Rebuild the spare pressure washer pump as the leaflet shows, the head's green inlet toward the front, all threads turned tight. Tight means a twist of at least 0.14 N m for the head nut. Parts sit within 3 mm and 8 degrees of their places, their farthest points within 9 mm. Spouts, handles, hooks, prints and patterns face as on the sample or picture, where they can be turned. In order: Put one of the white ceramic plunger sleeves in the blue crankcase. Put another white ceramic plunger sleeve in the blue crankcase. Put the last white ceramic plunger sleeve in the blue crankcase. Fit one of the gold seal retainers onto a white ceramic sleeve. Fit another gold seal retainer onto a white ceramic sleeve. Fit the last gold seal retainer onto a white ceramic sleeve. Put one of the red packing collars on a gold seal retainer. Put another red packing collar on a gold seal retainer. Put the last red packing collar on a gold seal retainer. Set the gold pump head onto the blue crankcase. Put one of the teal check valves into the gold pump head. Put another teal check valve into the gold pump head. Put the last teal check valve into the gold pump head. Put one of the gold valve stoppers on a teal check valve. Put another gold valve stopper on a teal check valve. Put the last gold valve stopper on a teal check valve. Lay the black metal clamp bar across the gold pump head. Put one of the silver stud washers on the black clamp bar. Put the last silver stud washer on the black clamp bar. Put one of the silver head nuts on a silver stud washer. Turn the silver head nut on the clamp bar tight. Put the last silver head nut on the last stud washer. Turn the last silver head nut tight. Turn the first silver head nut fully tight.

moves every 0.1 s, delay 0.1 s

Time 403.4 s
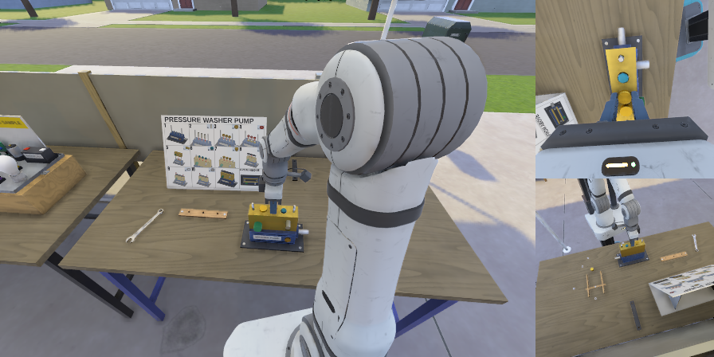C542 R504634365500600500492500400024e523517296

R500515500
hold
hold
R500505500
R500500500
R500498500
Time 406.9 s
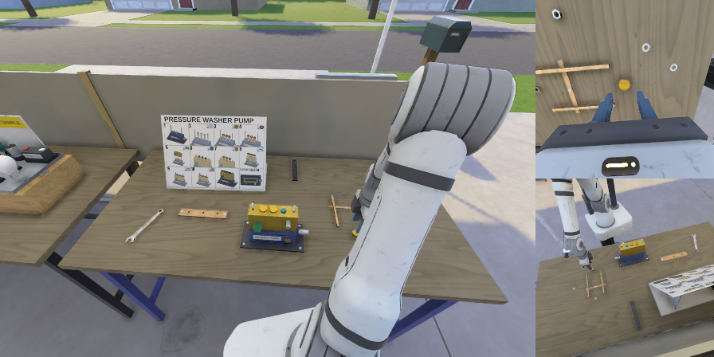C542 R581661365500600500492500400042e555529318

R500512499
R499504500
hold
R500500500500501500500
hold
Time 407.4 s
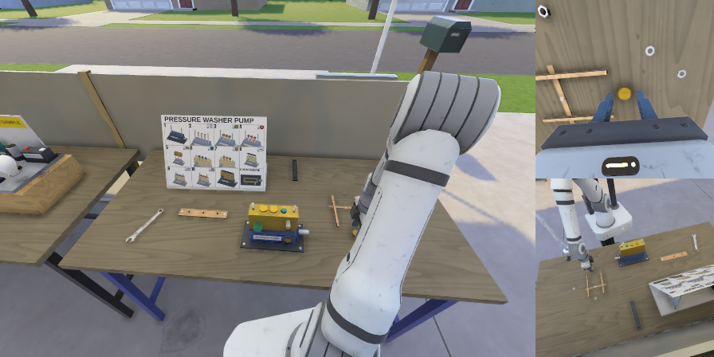C542 R581666365500600500492500400042e556530320

hold
R501506500
R501512501500500500460
R501511501500500500460
R500505500500500500461
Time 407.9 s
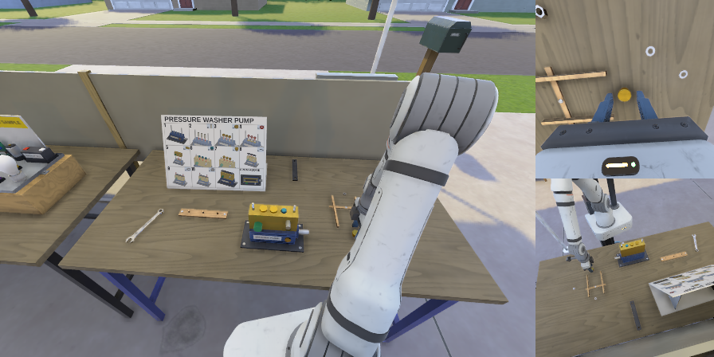C542 R581668365500600500492500400039e557532321

hold
hold
hold
hold
hold
R498490500
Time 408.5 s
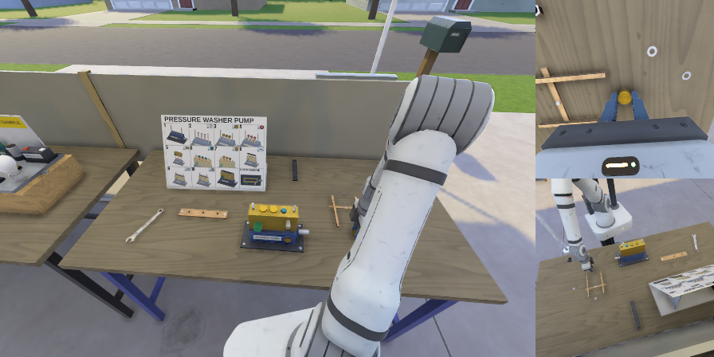C542 R581669365500600500492500400023e557532322

R495479500
R486465500
R475459500
R466456500
R461457500
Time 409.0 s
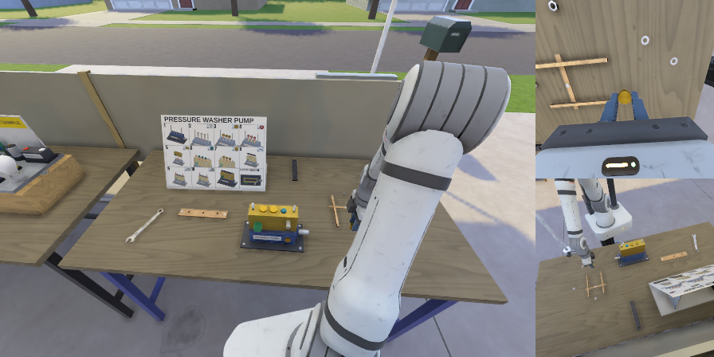C542 R572653365500600500492500400023e547524311

R458460499
R455462499
R453463499
R453464500
R452467500
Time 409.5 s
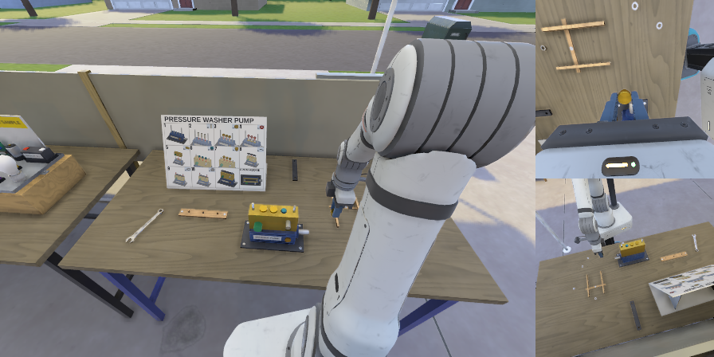C542 R550634364501600500492500400023e535517294

R450469500
R448472500
R447475500
R447482499
R449491499
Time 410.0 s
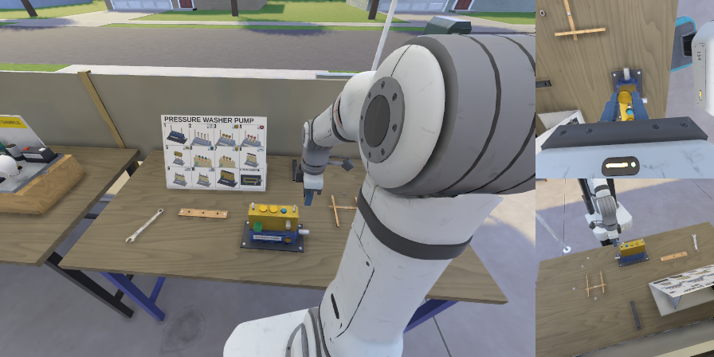C542 R525621364501600500492500400023e529515285

R459505500
R472517500
R486522500
R495519500
R499511501
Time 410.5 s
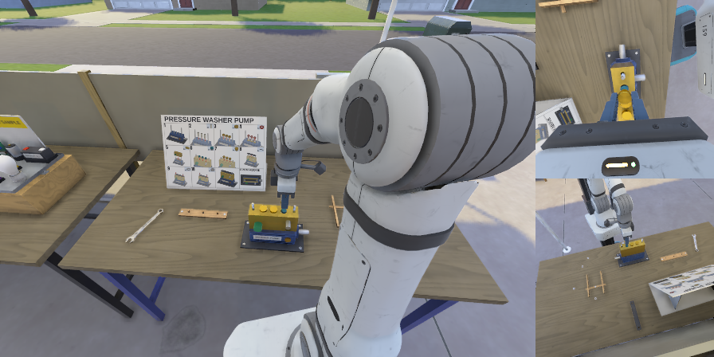C542 R512627364500600500492500400023e526516289

hold
hold
hold
R501501500
R501502500
R500504500
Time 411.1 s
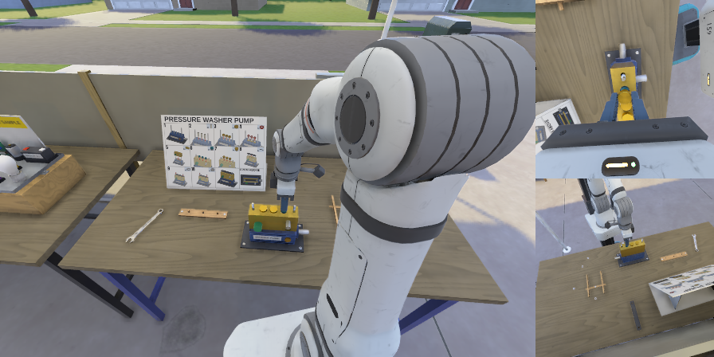C542 R513629364500600500492500400023e526516290

R500505500
R500507500
R500508500
R500511500
R500513500
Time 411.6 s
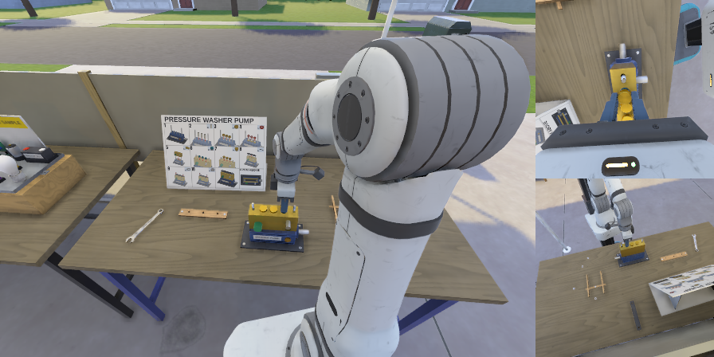C542 R512631364500600500492500400023e526516292

R500513500
R500514500
R500516500
R500518500
R500517500
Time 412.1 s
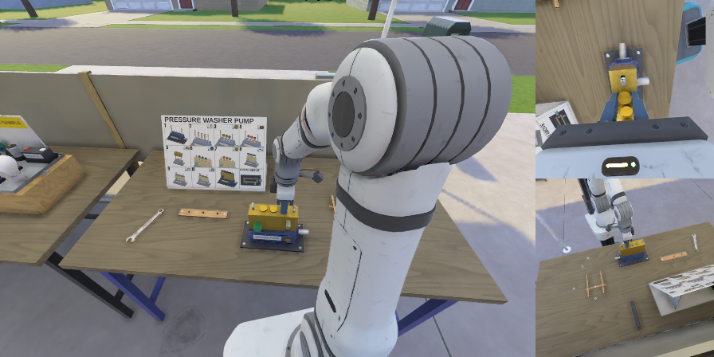C542 R512634365500600501492501400023e525517295

hold
hold
hold
R500517500
R500519500
hold
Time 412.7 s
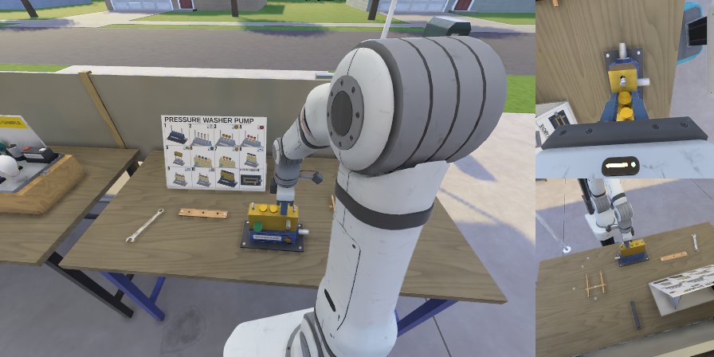C542 R512635365500600501492501400023e525517295

hold
R500508500
R500500499
R500499499
hold
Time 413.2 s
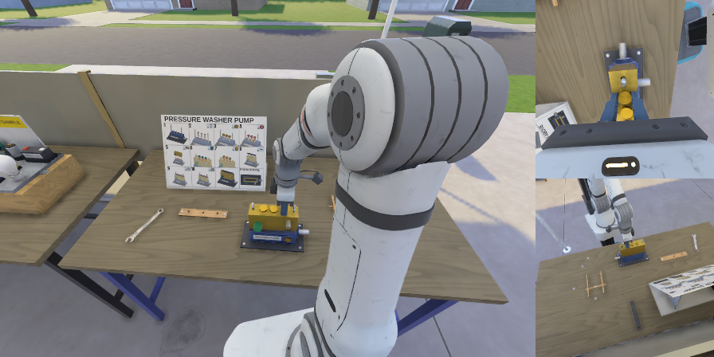C542 R512634364500600500492500400023e525517294

hold
hold
R500500500500500500510
R500500500500500500509
hold
hold
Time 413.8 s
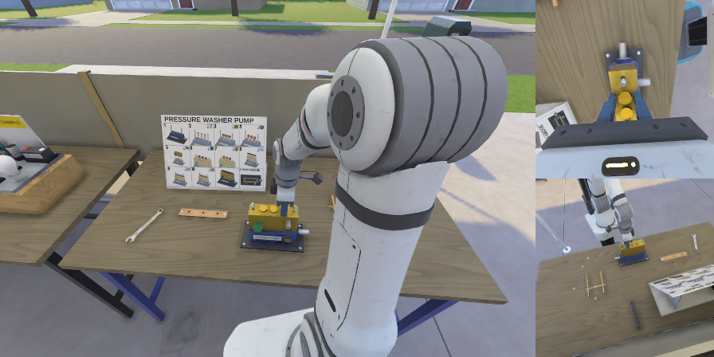C542 R512635364500600500492500400032e525517294

hold
hold
R500490501500499500500
R501481504500498500500
R503476513500494500500
R506480523500489500513
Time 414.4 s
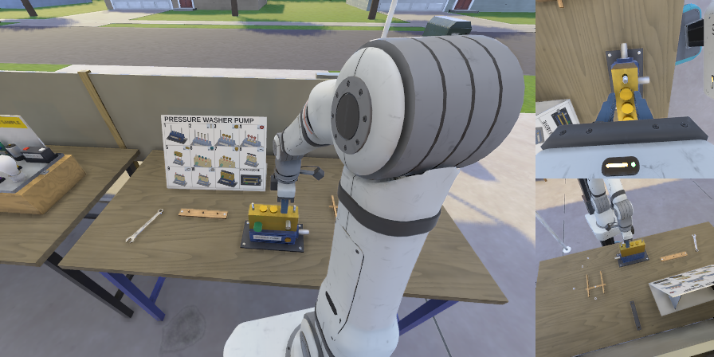C542 R513629366500600501495501400032e526516292

R507488534499484500500
R509495540500482500500
R509502543500480500500
R509506543500480500500
R509509543500480500500
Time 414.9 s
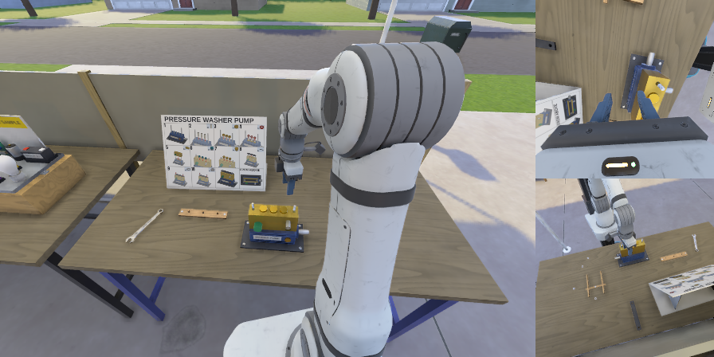C542 R517626383500600500523500403045e526519302

R510511543501480500500
R510513543501480500500
R509514543501480500500
R509515543500480500500
R510516542500480500500
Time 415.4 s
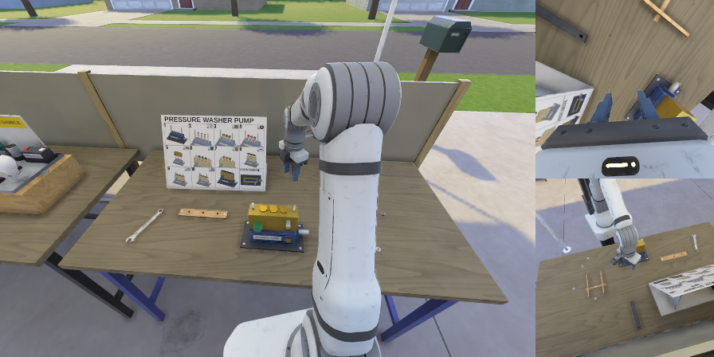C542 R522632406499600500557500418045e527530325

R510517542500480500500
R509518543501480500500
R509520543501480500500
R509521543501480500500
R509522542501480500500
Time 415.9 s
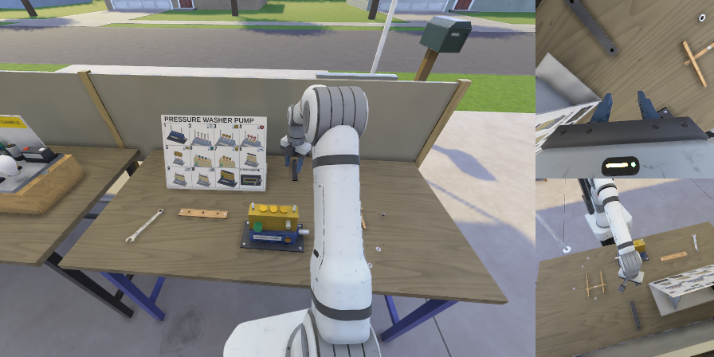C542 R527641428499600499582500443045e528545344

R509522542501480500500
R509524542500480500500
R509526543500480500500
R509530543501480500500
R510532541501481500500
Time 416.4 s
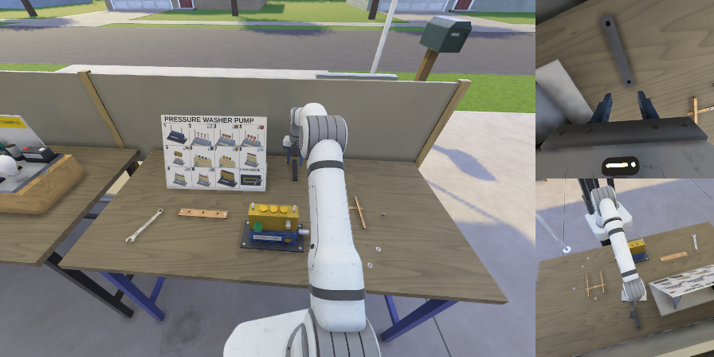C542 R531654449499600499597500474045e531569361

R508533535501484500500
R506532528501487500500
R503526516
R501519507501497500500
R500510501
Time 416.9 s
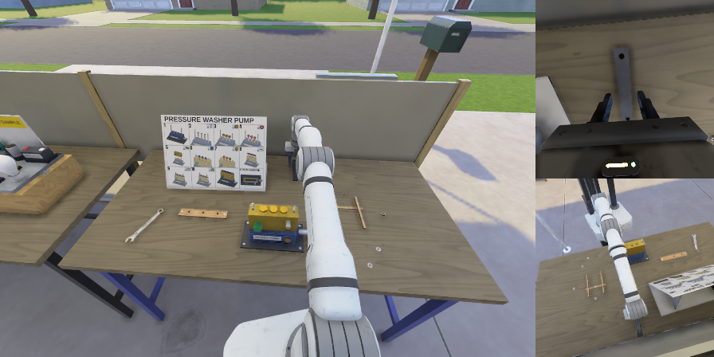C542 R534668460499600500600500493045e532593369

hold
hold
hold
hold
R500505500
R500508500500500499460
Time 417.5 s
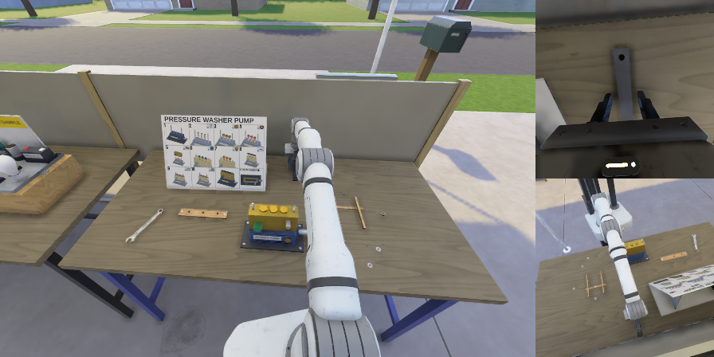C542 R534669461500600500600500493045e532593370

R500508500500500499460
R500504500500500500460
R500501499500501500465
hold
R500501500500500500500
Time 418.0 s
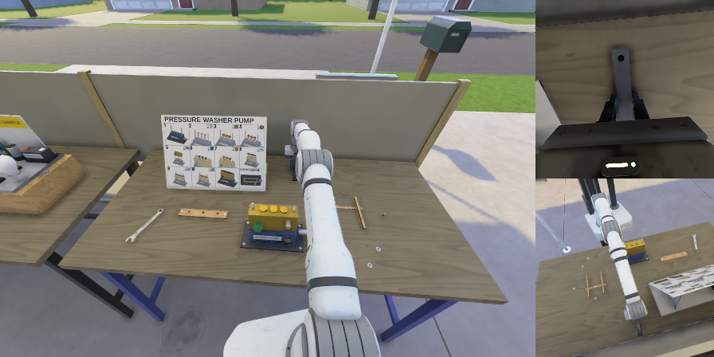C542 R534671461500600500600500492025e532594370

hold
hold
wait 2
R499490498500499500500
R498479493500497500500
R494466481500491500500
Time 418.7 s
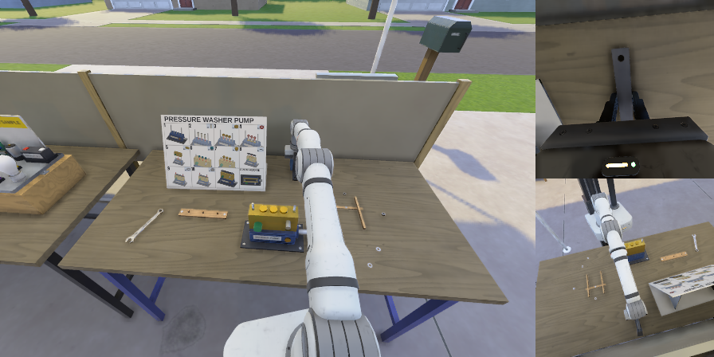C542 R534668459500600500600500494025e532590368

R490461468500485500500
R487460459500481500500
R486464456500480500500
R487468455499479500500
R487471455499479500500
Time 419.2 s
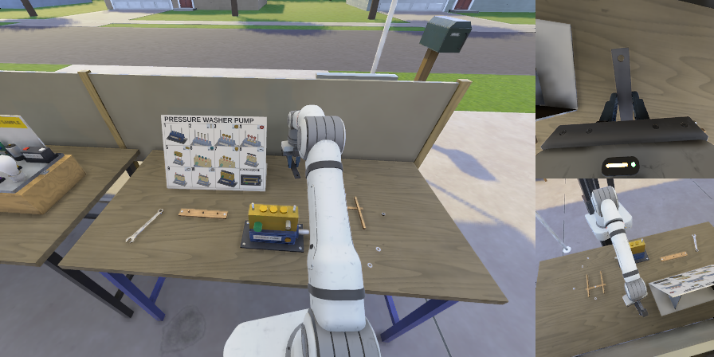C542 R528651441500600501597500525025e529558355

R486472455499479500500
R485473454499479500500
R486474455499479500500
R486476455500479500500
R486477455500479500500
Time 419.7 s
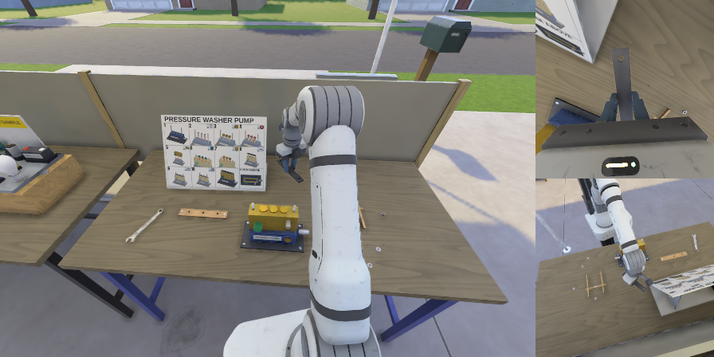C542 R521638418500600500582500558025e526538336

R486478455499479500500
R486478455499479500500
R486479456499479500500
R486480455500479500500
R486482455500479500500
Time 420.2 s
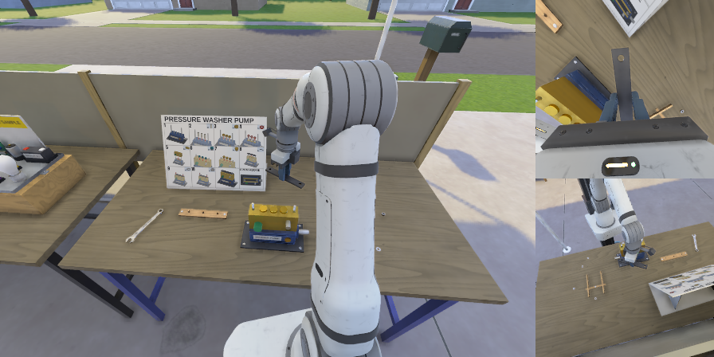C542 R514628396501600500556499583025e524525316

R486483455499479501500
R486484456499479500500
R486487456499479500500
R486490456500480500500
R488497461500482500500
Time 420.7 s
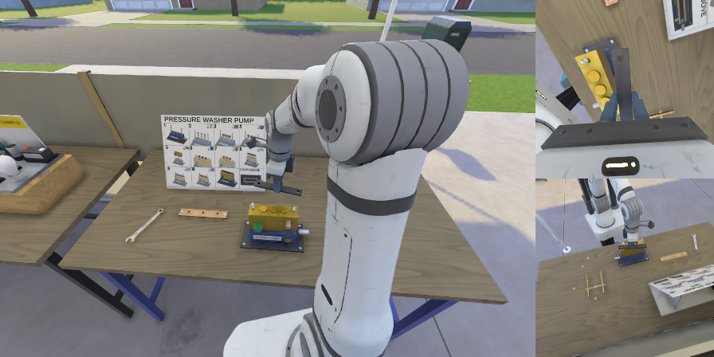C542 R507622373500600500522500597025e524517295

R491503469500486500500
R494510482499491500500
R497513492
R500510498
R500504500
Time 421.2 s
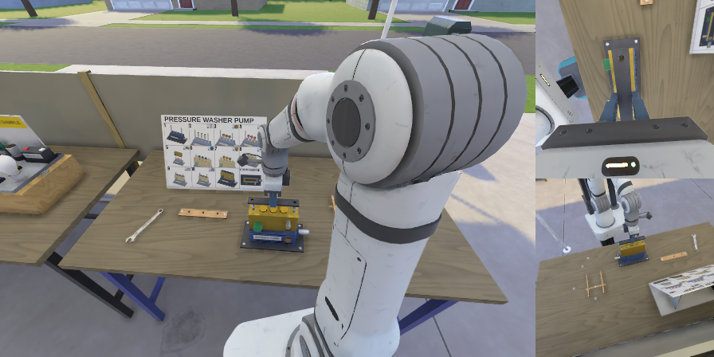C542 R504626364500600500508500600025e524516290

hold
hold
hold
R500499500500499500500
R499500499
R499502499
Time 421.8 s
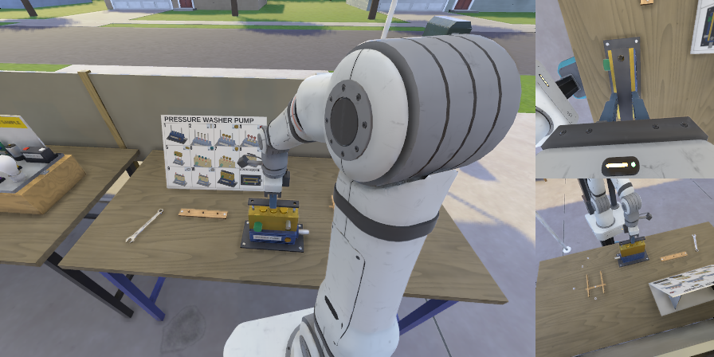C542 R504626365500600500508500600025e524516291

R499505499
R500509500
R500513500
R500517500
R500521500
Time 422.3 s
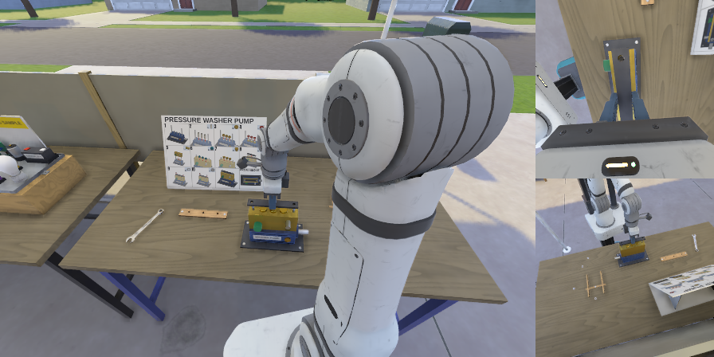C542 R503627365500600501508499600025e524516292

R500522500
hold
hold
R500515500
R500508500
R500501500
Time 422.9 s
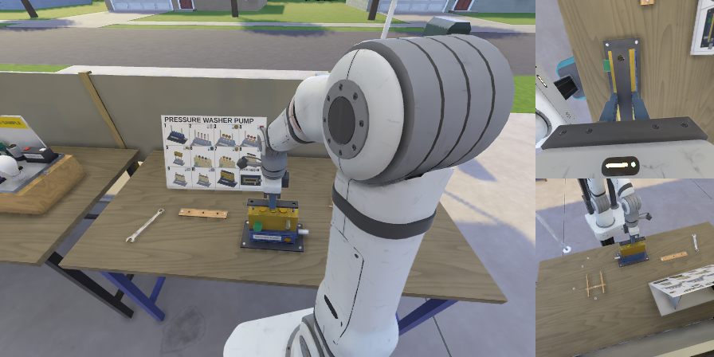C542 R503627365500600500508500600025e524516291

R500495500
R500494500
hold
R500498500
hold
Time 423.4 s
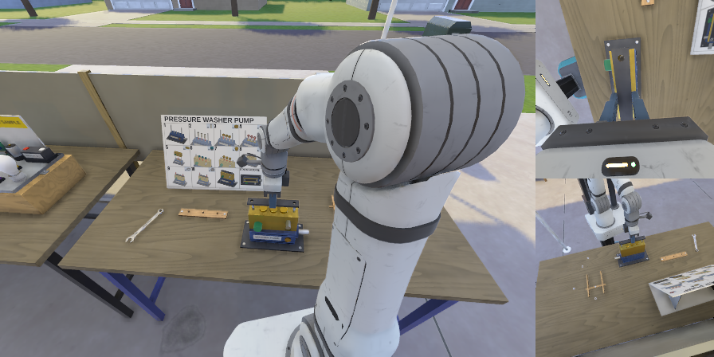C542 R503626364500600500508500600025e524516290

hold
R501500500
R502502500
R502504500
R501506500
R500510500
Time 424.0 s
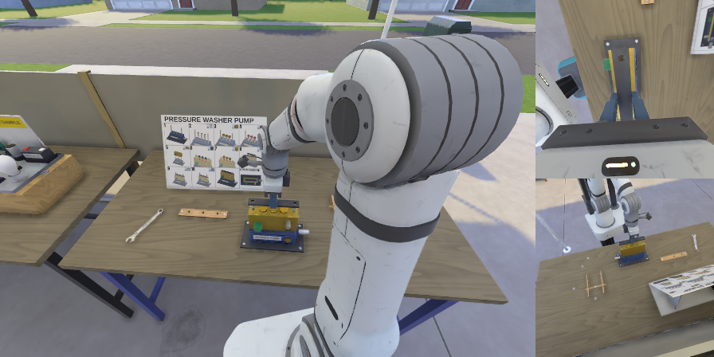C542 R504627364500600500508500600025e524516291

R500512499
R500513499
R500510500
R500506500
R500502500
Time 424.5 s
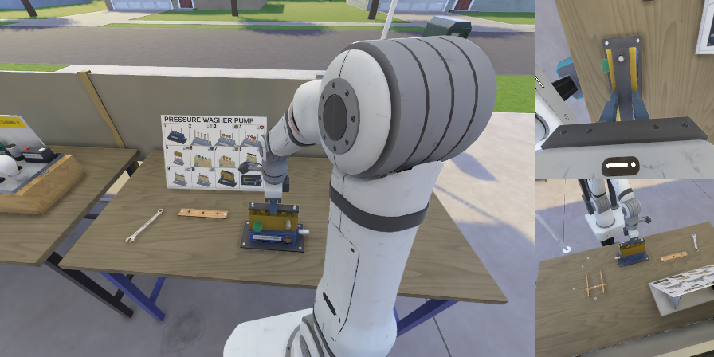C542 R504632364500600500508500600025e523517294

hold
hold
R500500500
R500500500500500500510
R500500500500500500508
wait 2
